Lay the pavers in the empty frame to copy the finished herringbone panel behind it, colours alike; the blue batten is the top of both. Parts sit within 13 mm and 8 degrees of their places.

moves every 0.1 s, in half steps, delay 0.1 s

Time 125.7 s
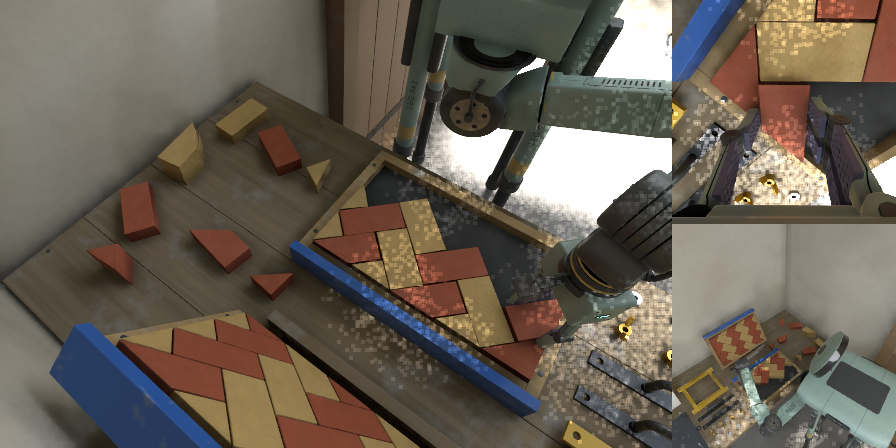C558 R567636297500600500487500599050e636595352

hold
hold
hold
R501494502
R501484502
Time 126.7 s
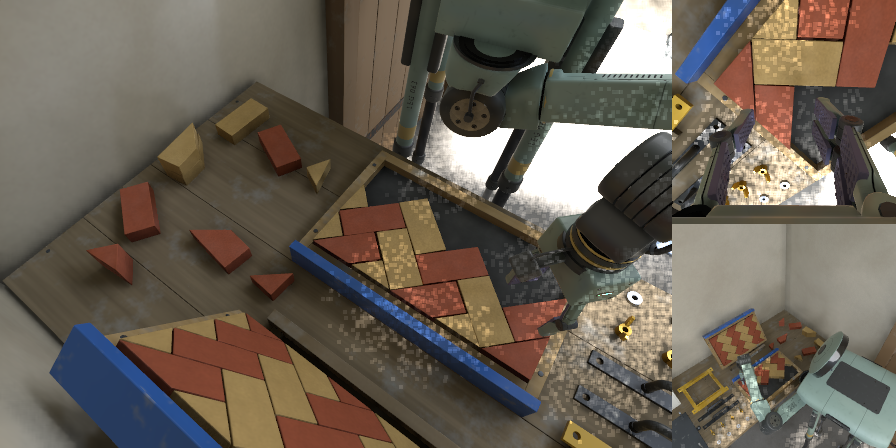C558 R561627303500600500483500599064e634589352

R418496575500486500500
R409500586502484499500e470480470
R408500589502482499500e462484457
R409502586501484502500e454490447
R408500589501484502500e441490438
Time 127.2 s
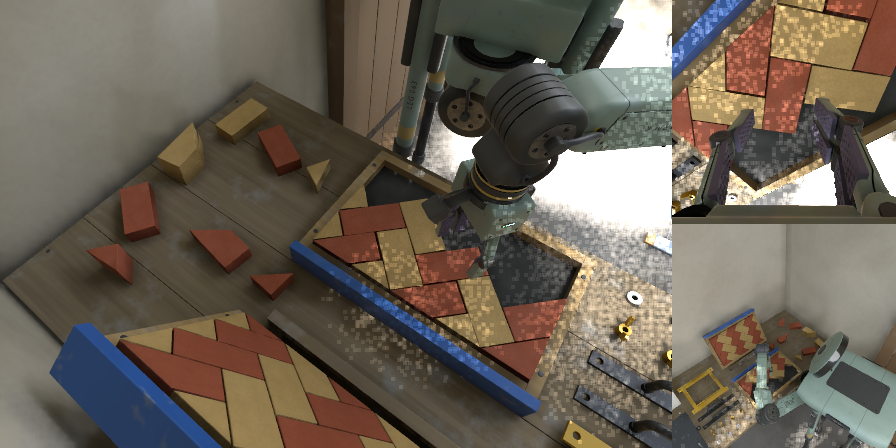C558 R538626325501600499469501595064e625583344

R404500590502484501500e425492427
R406500588502482501500e410492425
R408500589502482501500e393502418
R406500589502484501500e375502421
R406500589502484501500e359504428
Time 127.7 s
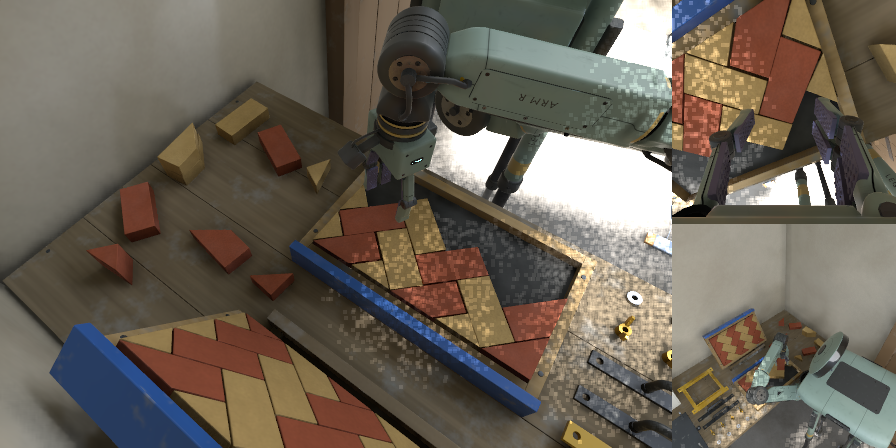C558 R516626347500600500456501590064e606580328

R406500589501484502500e348504442
R407500587501484502500e340508457
R406500588502484501500e335510473
R406502588502484501500e336512492
R407502587501484502500e337516508
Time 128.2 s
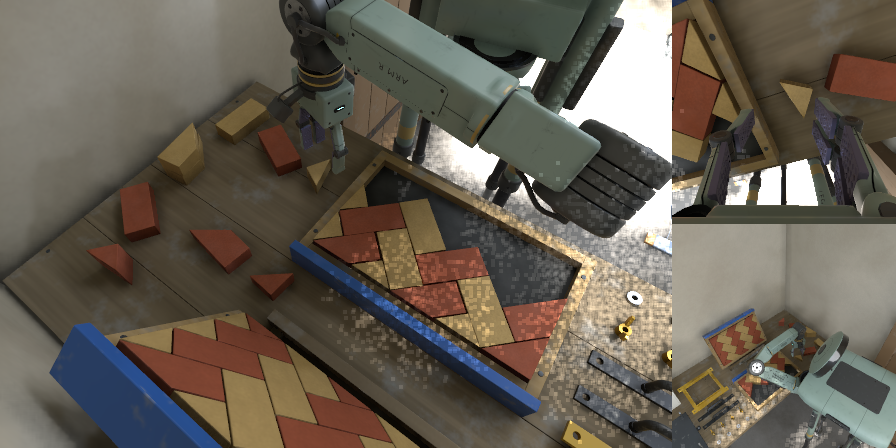C558 R488626373501600500442500581064e556581315

R406500589501482502500e345510527
R404500590501482502500e355508540
R404500590501484502500e373496556
R406502588501484502500e376508561
R414506581501484502500e393514560
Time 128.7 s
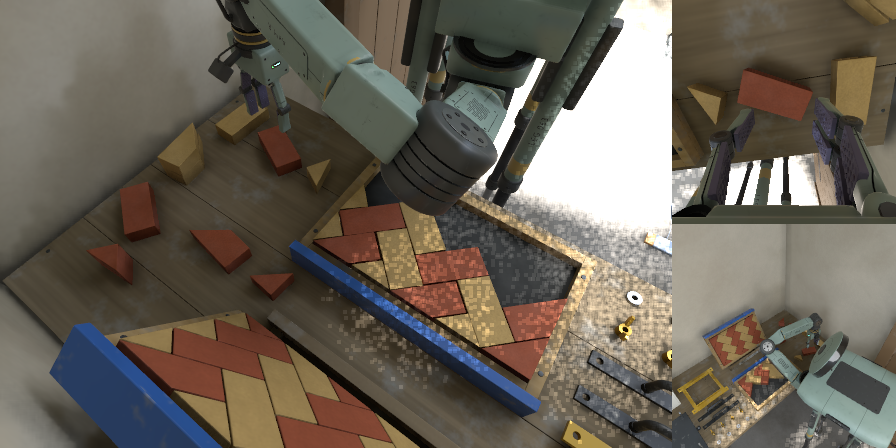C558 R463626396500600499430501571064e518582327

R425512569502486501500e417508557
R441514554501490502500
R460512533501494502500
R478508517
R492504507
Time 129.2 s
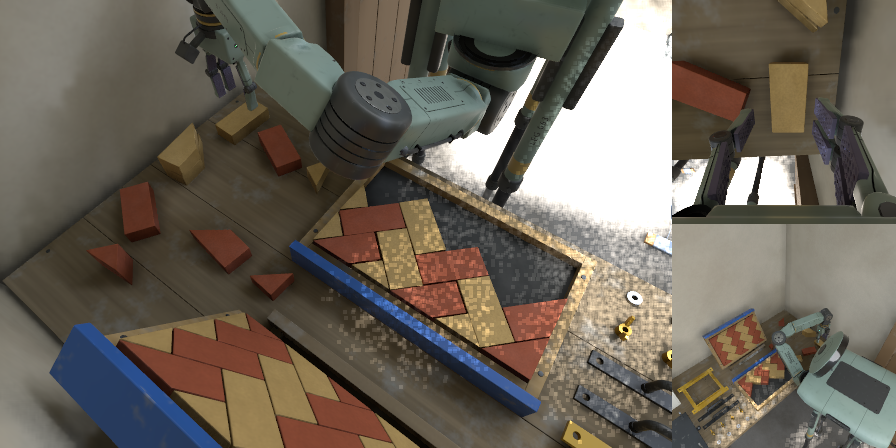C558 R450629409501600500424501565064e503583338

hold
hold
hold
R499510498500498500500
R499522498
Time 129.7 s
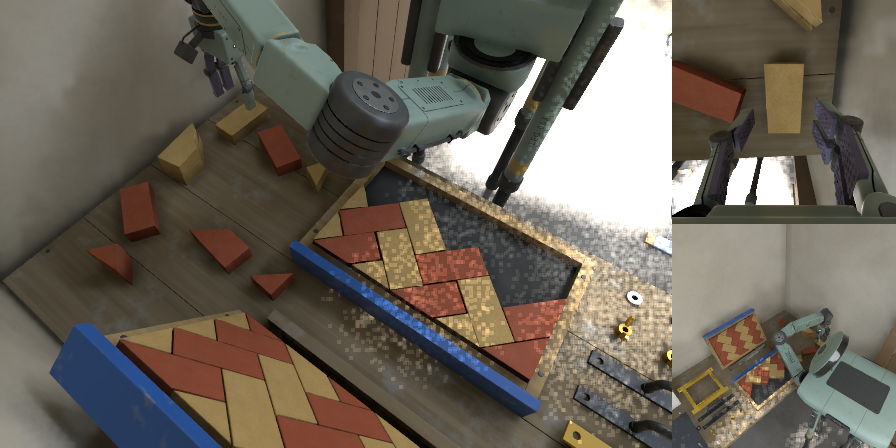C558 R450630409500600500424500565064e503583337

R500534500
R500540500
R500538500
R500532500
R500522500
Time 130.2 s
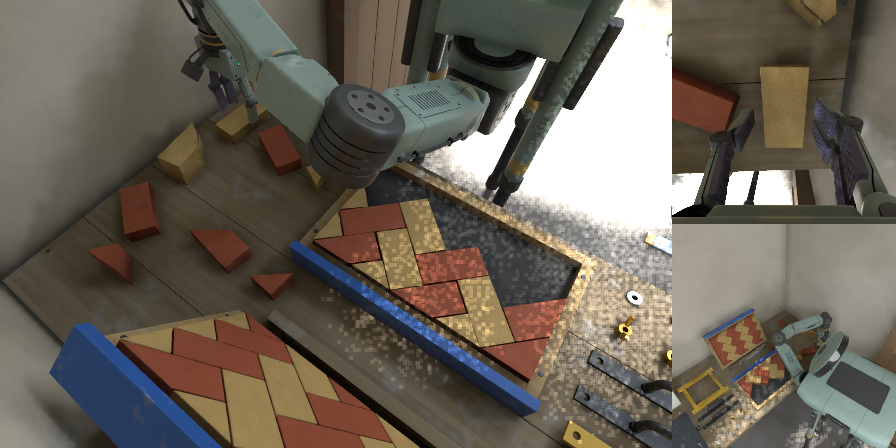C558 R450638409500600500424500565064e503586336

R500514500
hold
hold
hold
R500500500500500500477
hold
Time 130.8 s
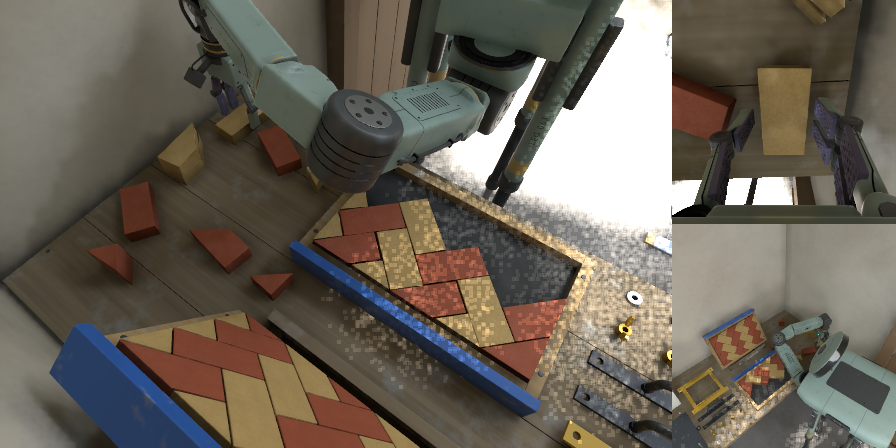C558 R450641409500600500424500565064e503588336

hold
hold
hold
hold
R500494500
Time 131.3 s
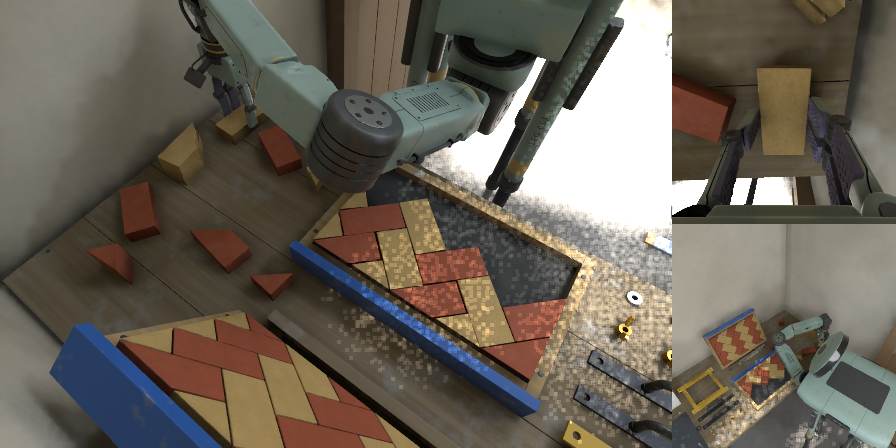C558 R450641409500600500424500565050e503588336

R500482500
R505462496
R514442490500498500500
R528430475500494500500e533476486
R548432460500490500500e550478472
